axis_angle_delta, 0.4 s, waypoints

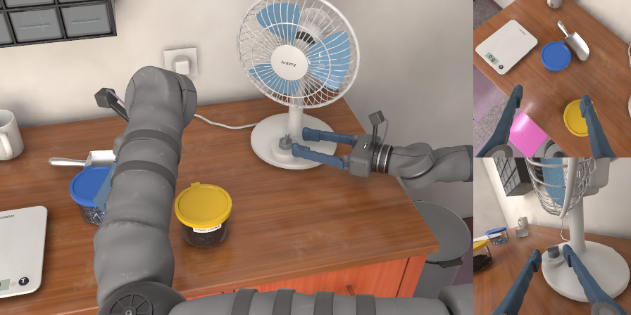R 626 -166 64, 95 31 -11, 31 -95 0, 48. L 683 245 178, 43 0 -90, 1 -100 0, 124. Camera 82 585 801, 54 -53 -65, -71 -71 -1

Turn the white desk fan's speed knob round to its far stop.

right position: 4.7 1.5 -0.7
left position: 0.0 0.0 0.0
